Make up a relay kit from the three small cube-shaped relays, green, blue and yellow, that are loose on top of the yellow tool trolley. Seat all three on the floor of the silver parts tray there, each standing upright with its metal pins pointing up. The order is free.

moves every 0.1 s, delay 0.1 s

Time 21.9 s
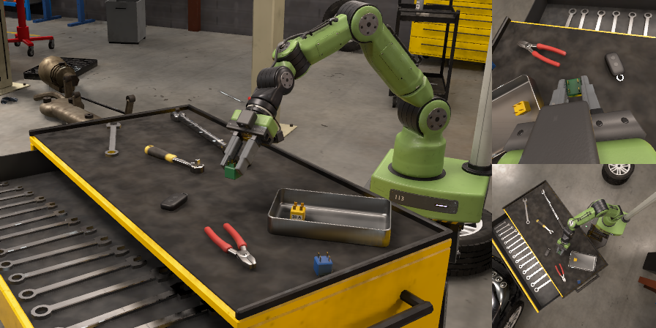C521 R502627562463567435413500549026e572554630

R555499486500490499500
R554498486500490499500
R553498486500490500500
R553500486500490500500e516490501
R551502486500490500500
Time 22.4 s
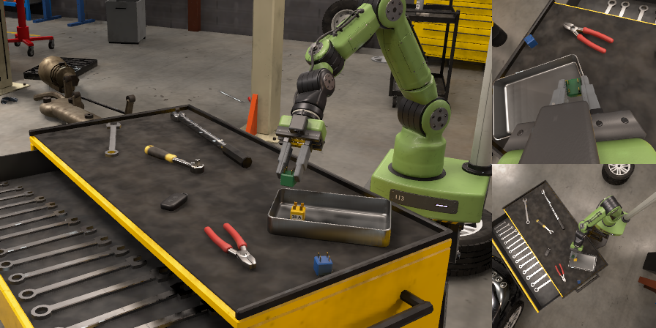C521 R532627554476567430405500533026e583547630

R539508488500492500500
R526513489500494499500
R513509494500496499500
R504502499
hold
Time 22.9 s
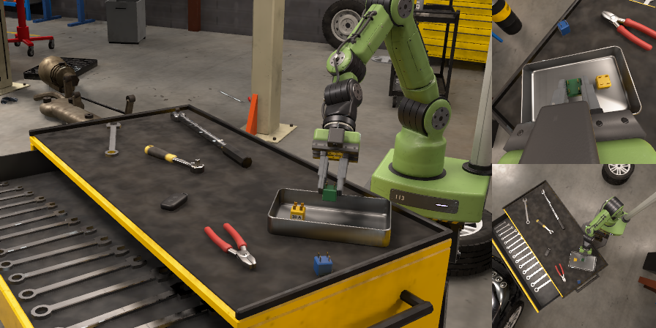C521 R547631547484567427402500521026e584548627

hold
R499510498
R498520495
R498522493
R499519494
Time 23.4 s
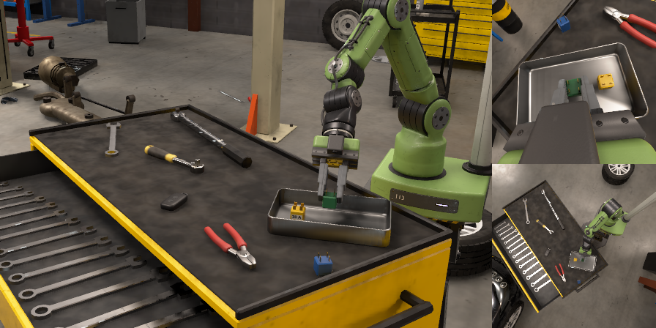C521 R546637546485567427402500521026e580551624

R500514497
R500509499500500501519
R500504500
hold
hold
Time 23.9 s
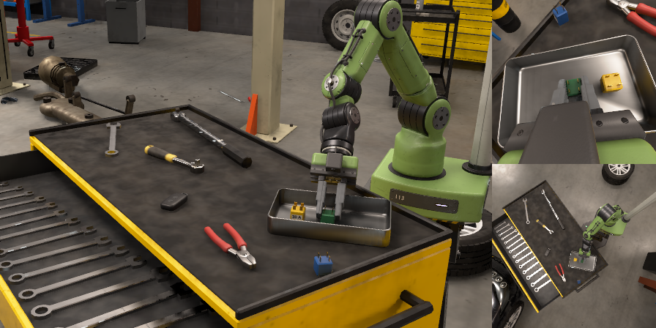C521 R546643544484567427402500521026e577554621

hold
R500499501
hold
hold
R501483506
R501467509500500500494
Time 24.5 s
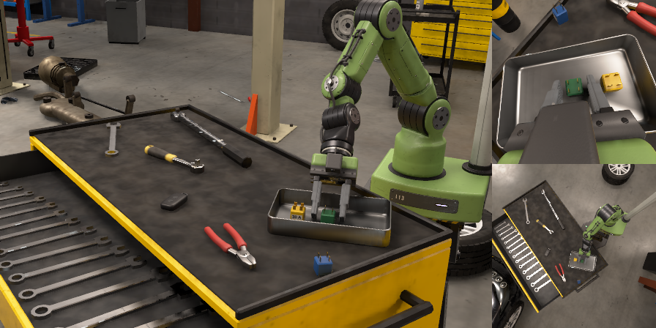C521 R546643544484567427402500521045e579553622

R501460503501496500500
R498462489502492500500
R493475471502490499500
R489490458502490499500
R488498452502490500500
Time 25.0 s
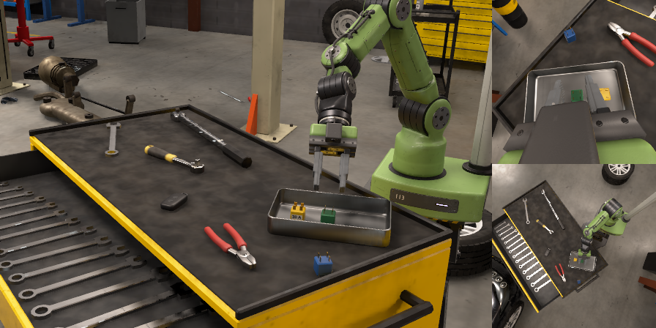C521 R544626537493569428400500510039e579553621

R488500452501490500500
R488500453501490500500
R490501455501490501500
R492508464500492501500
R496512474500494500500
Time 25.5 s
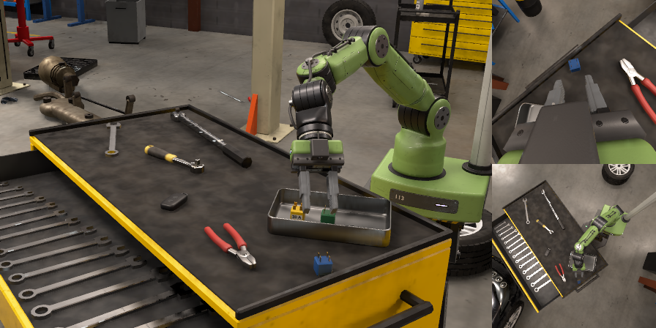C521 R538627511507572431401500490039e566576604

R499507487
R500501497
hold
hold
R503510494501500500500
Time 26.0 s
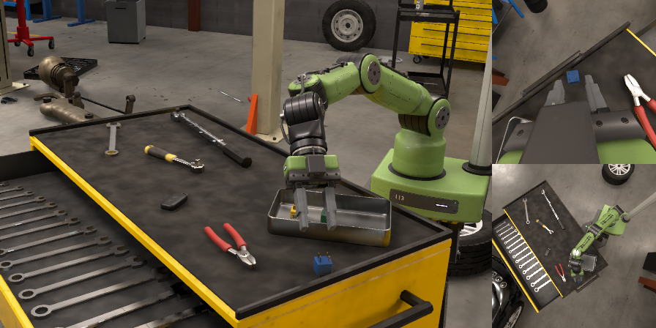C521 R537630506510572431401500486039e565582601

R507522488502499501500
R507526487502499501500
R504523489
R502517493501500500500
R501512496501500500460
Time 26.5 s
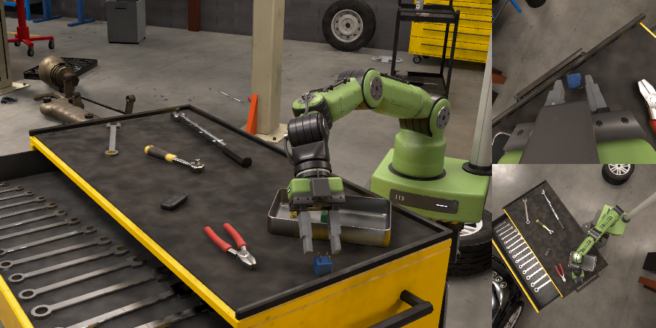C521 R539642500510574434401500485039e565592594

R501507498500500500500
hold
R501499501
hold
hold
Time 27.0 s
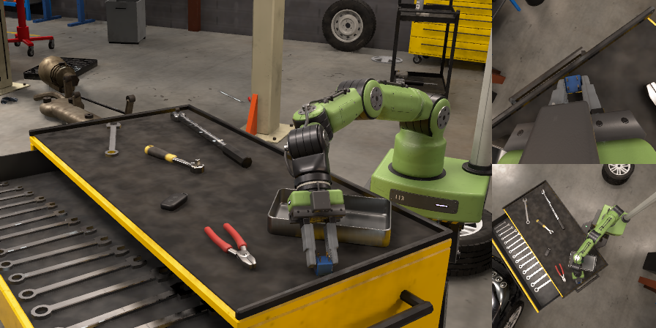C521 R539645499510574434401500485027e566594593

R500499501
hold
hold
R500486505
R500473510
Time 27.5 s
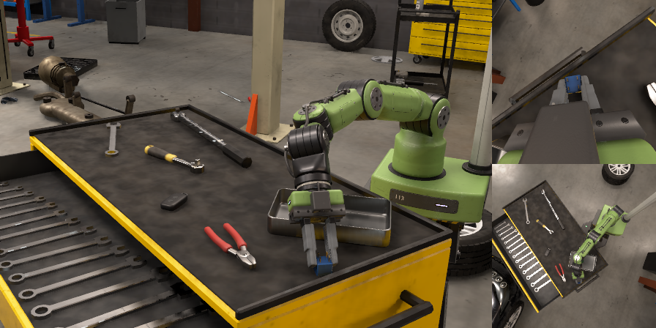C521 R539645499510575434401500485026e566593594

R502463517500503500500
R506462524500506500500
R513471532500508500500
R519484539500509500500
R522493543501509500500
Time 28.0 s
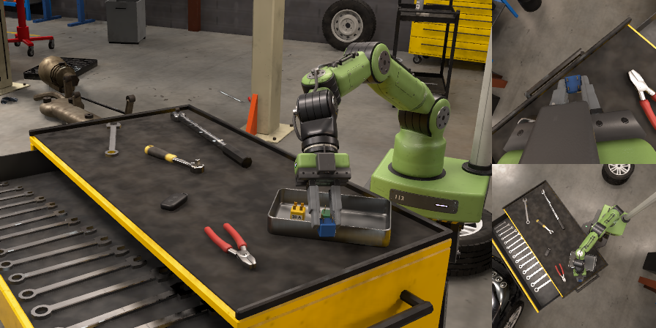C521 R543628511503574433400500495026e574566606

R523498544501508500500
R524500543501508499500
R524501543501508499500
R524501542501508500500
R523503540501508500500
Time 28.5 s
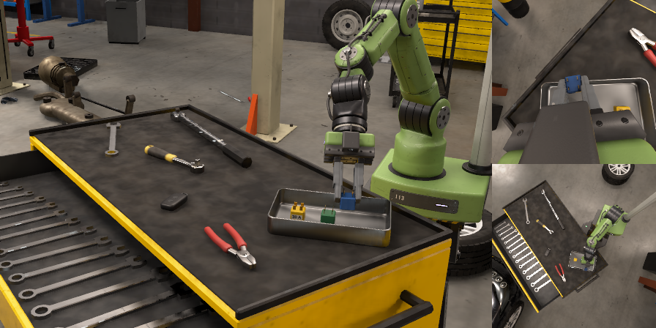C521 R556627534492574433401500512026e590547621

R518509530501507499500
R512514519501505499500
R505510509
hold
hold
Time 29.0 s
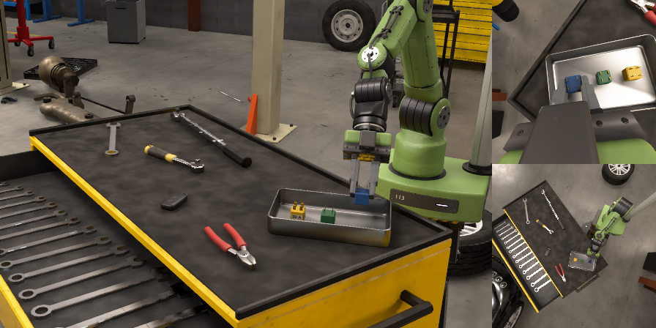C521 R563632545486574435402500521026e595544625

R501499502
hold
R500500500
R499510498
R499519495
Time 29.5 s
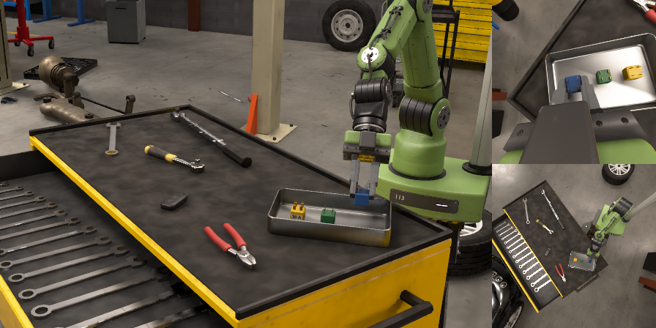C521 R563633545486574435402500521026e594545623

R499522495
R499520496e487510489
R500514498
R500509499500501501519
R500504500
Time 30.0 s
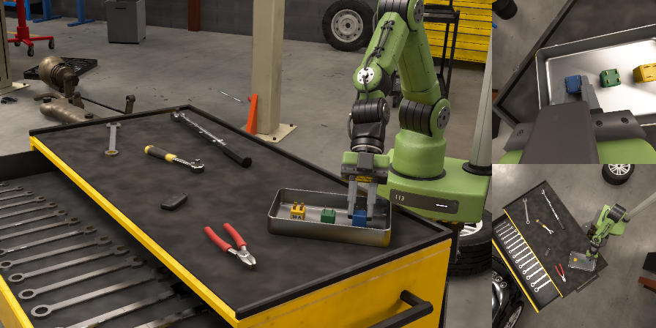C521 R562643542486574435402500521026e588550617

R500500501500500500500
hold
hold
hold
R501483505
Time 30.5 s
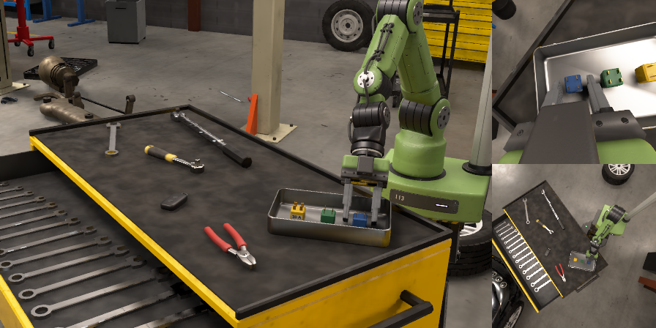C521 R562644542486574435402500521045e588550617

R502467510500500500540
R504457515500500500540
R506453518500500500540
R508454522500500500540
R511459525500500499540
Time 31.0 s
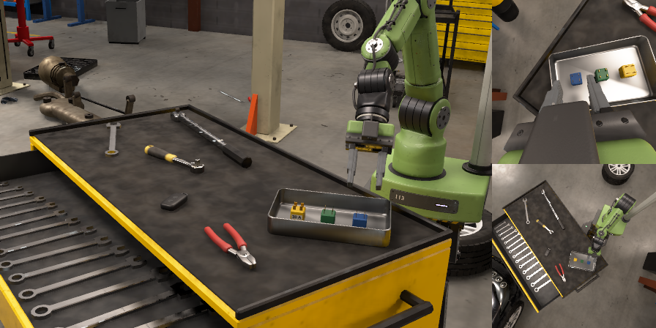C521 R565622550485574435402499522057e601540633

R512467526500500499537
R511475523
R507487514
R502496505
hold
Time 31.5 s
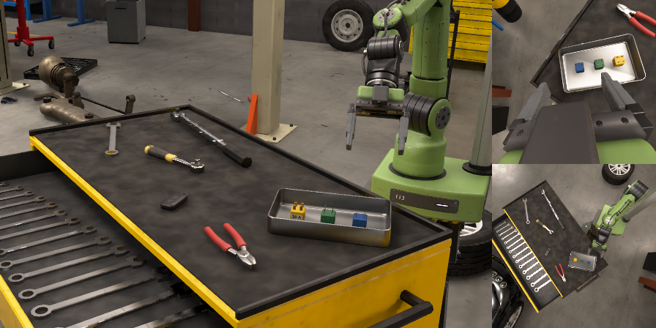C521 R570612559486574435402500522094e611537643

hold
hold
hold
hold
hold
